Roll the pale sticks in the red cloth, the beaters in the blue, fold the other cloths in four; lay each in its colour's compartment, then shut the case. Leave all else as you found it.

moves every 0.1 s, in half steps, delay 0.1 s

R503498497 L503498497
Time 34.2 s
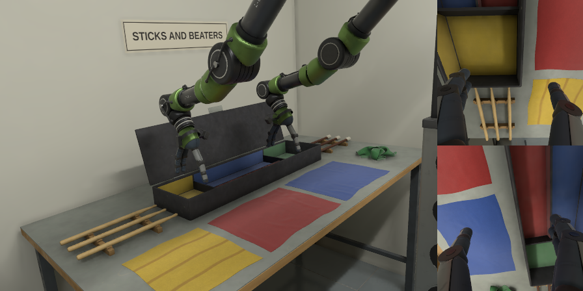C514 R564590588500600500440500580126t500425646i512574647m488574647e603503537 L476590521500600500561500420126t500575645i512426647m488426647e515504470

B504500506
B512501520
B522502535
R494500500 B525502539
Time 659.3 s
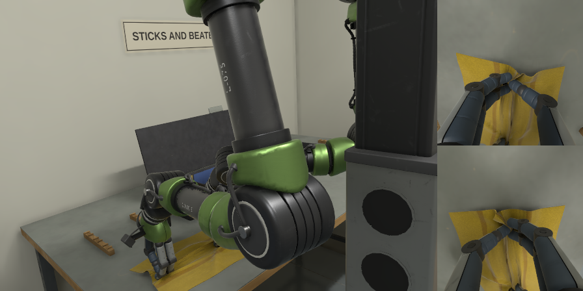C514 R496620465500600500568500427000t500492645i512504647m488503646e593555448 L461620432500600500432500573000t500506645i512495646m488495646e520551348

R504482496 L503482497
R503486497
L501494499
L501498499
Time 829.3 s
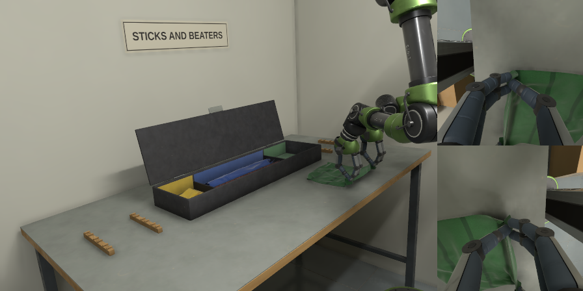C514 R656616588508599492566489425000t500493644i512505646m488504646e747548562 L618616553508599492429511570000t500506645i512494647m488496646e633549460

R511518488497500497500 L511518488
R508514491497500497500 L508514491497500497500
R506508495 L506508495
hold
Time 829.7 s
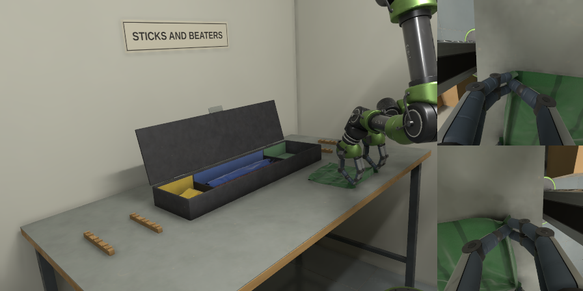C514 R657618586510599490565486426000t500493644i512505646m488504645e747548563 L620619551510599490429514570000t500506645i512494647m488496646e633549459

hold
L500500500
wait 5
L499498501
hold
hold
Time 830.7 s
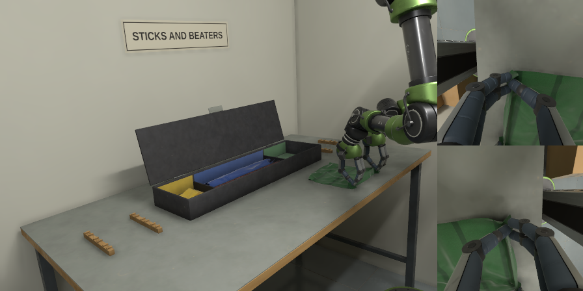C514 R657619586510599490565486426000t500493644i512505646m488504645e747548563 L620619551510599490430514570000t500506645i512494647m488496646e633549459

hold
L501500499
hold
hold
hold
hold
L500500500
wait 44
R500502500504500504500 L501504499504500504500
R501506499507500507500 L501508499507502507500
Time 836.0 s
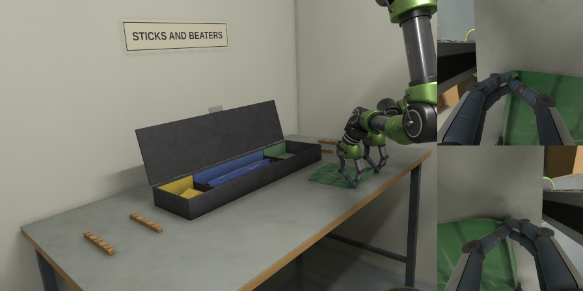C514 R657619586510599490565486426000t500493644i512505646m488504645e747548563 L620619551510599490430514570000t500506645i512494647m488496646e633549459

R501510499511500509500 L503510497509502510500
R503512497512502511500 L500512497512500511500
R501512499512502511500 L500512497512498511500
R501512499512500511500 L500512497512500511500
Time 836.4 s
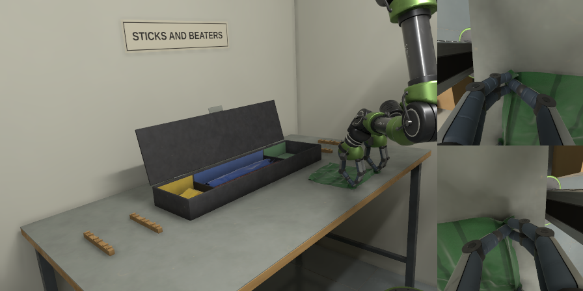C514 R657620586505600495566493425000t500493644i512505646m488504645e750547564 L620620551505600495429507571000t500506645i512494647m488496646e631548457

L501508499
hold
Lt500472482
hold
